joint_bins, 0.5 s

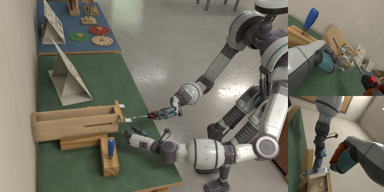R joints 37 6 -41 104 -9 -12 -35, 724 197 971, 97 15 -17, -4 86 51, 36, tips 27 30 154, 30 87 155, 5 85 154. L joints 57 43 -45 73 137 -28 -8, 852 214 896, 11 -96 -25, -99 -10 -2, 2, tips 21 -47 153, 30 -69 155, 6 -69 154. Torso joints 490. Base. Camera 1146 1197 1888, -26 -76 -60, -97 23 13

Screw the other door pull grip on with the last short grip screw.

134 129 128 122 131 130 130 44 128 128 128 128 128 128 128 128 128 128 127 128 126 128 127 127 0 128 128 128 128 128 128 128 128 128 128 128 128 128
